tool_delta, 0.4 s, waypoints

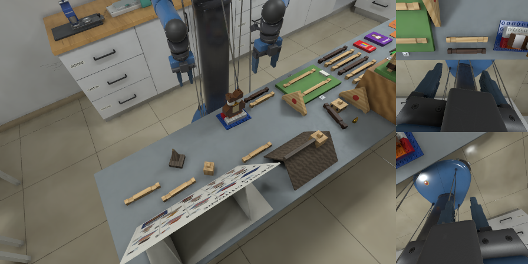R -117 598 720, 0 100 0, -97 0 -26, 34. L 216 583 753, 0 100 0, -95 0 -33, 76. Base. Camera 750, -9 80 59, 99 11 0

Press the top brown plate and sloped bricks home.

R500500500 L465422512500500507500 B500500500
